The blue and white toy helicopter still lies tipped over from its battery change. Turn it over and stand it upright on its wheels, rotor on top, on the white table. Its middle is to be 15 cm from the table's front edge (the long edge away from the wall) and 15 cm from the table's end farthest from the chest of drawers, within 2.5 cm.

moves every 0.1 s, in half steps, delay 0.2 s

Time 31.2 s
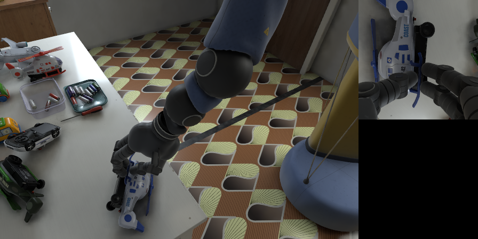C546 R473635336451587506413450503008t500485676i515516678m485516678e564481393

R507488502i500502500
R511482501
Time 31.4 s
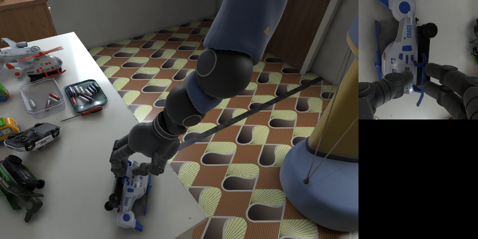C546 R474635336451587506413450503018t500480676i515521678m485520678e564480393

R516472499i500499500
R522466497498502501500
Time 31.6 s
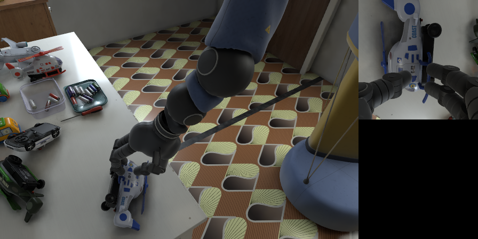C546 R474634336451587506413450503019t500479676i515521678m485521678e564479393

R530470490489518506500e495498512
R537482484480536511500e474520525
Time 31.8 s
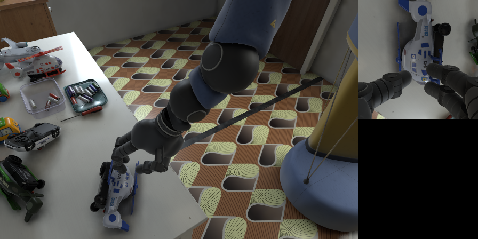C546 R476631335451587506413450504019t500479676i515521678m485521678e566477394

R534494483473544515500e463536529
R529500486471546516500e457548531
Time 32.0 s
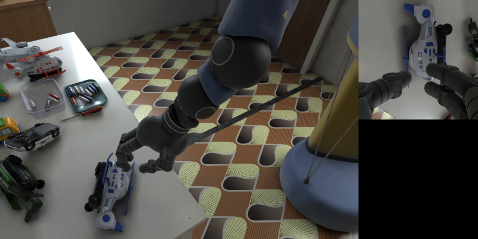C546 R480629334448585506416448518019t500479676i515521678m485521678e564477397

R527500487471546514500e466544517
R523500488469544514500
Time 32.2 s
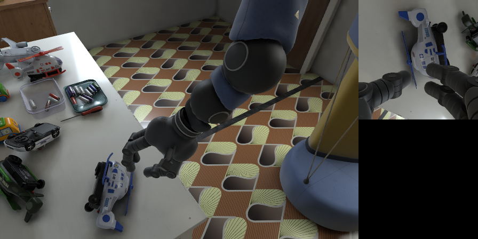C546 R483629332445583506424447537019t500479676i515520678m485521678e560481401

R523502488470544516500
R522504491470544516500
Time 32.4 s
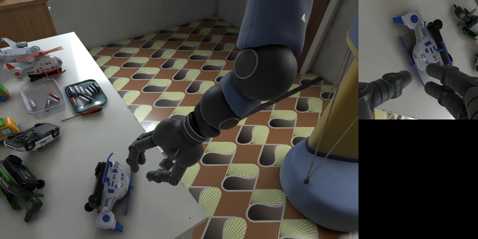C546 R484629331443582506431448550019t500479676i515520678m485521678e559483402

R518504490467542515500
R517508493465542516500
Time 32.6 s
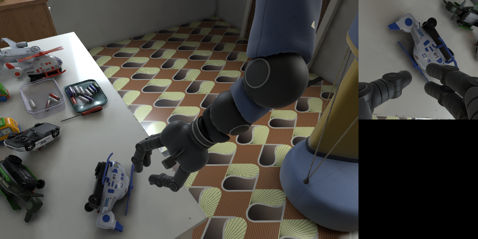C546 R487630329438578507447452570019t500479676i515520678m485521678e558485400

R513508496465542516500
R515510493465540516500
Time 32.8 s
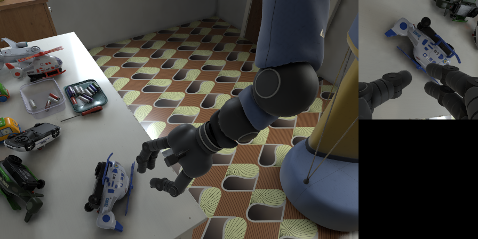C546 R488631329435576507461459582019t500479676i515520678m485521678e557487399

R513512494463538516500
R507512496463538516500
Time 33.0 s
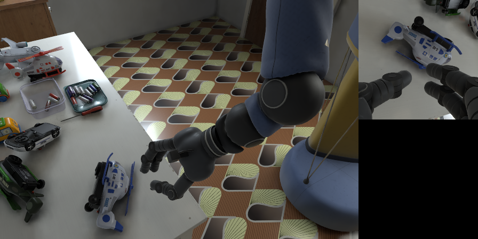C546 R489632328432573507475469592019t500479676i515520678m485521678e556490397

R501516496466534513500
R495520497472528511500
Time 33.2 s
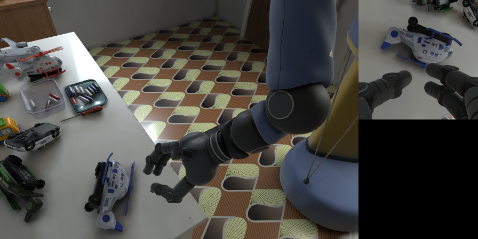C546 R490634327429570507490481598019t500479676i515520678m485521678e555492396

R497514499482518508500
hold
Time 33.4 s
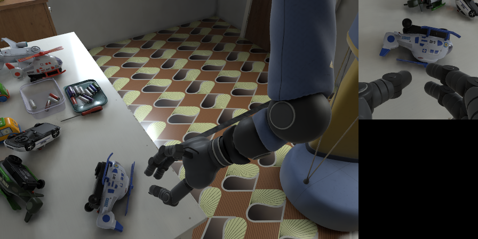C546 R489636327427568507501491600019t500479676i515520678m485521678e555495394

hold
hold
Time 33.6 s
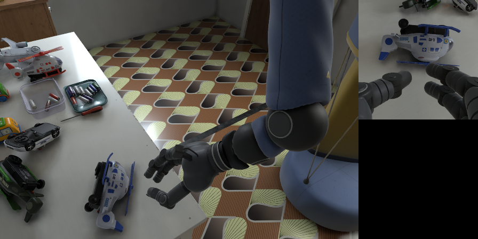C546 R489637326427568507505494600019t500479676i515520678m485521678e554497393

Rt500499501
Rt500485504i500514503m500514503
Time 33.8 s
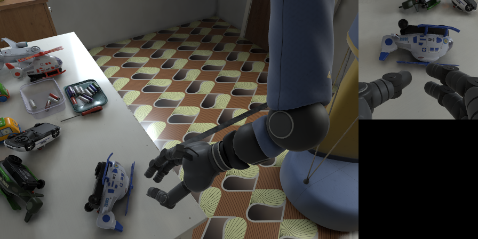C546 R489637327427567507505494600019t500479676i515520678m485521678e554496393

Rt500453505i500546504m500546504
Rt500423492i500569496m500569496
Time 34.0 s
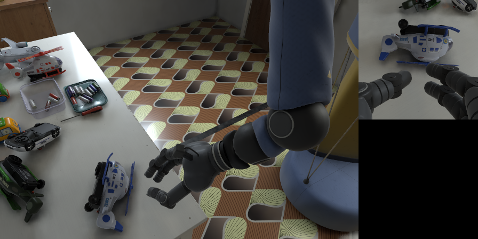C546 R489637327427568507504494600025t500476678i515523679m485523679e554496393

Rt500427482i500582479m500582479
Rt500446476m500555479
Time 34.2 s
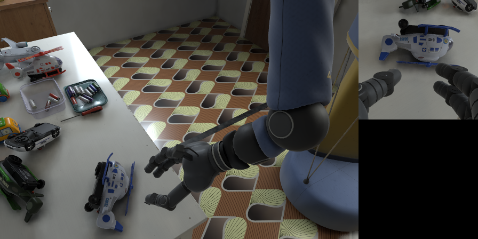C546 R489637327427568507504494600101t500436682i515560683m485560683e554496393

Rt500472482i500533482m500533482
Ri500512492
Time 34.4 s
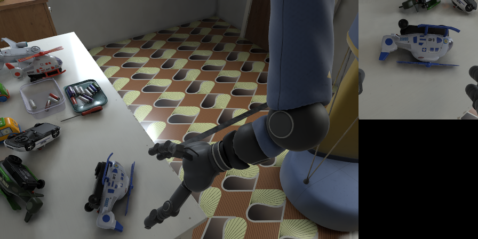C546 R489637327427568507504494600152t500394666i515607668m485606668e554496393

hold
Rt500499498
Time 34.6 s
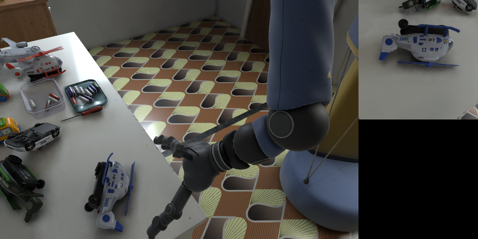C546 R489637327427568507504494600152t500385661i515617661m485617661e554496393

Rt500499499
R496496501t500505505i500495503m500495503
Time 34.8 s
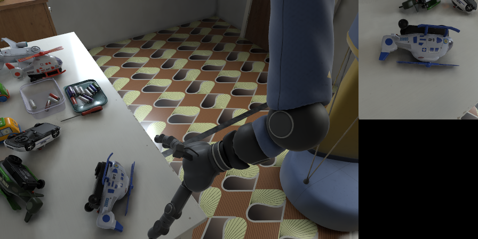C546 R489637327427568507504494600152t500382657i515619660m485617661e554496393

R472496503500498500500t500504504i500494503m500494503
R443500506500494500500t500506505m500494503
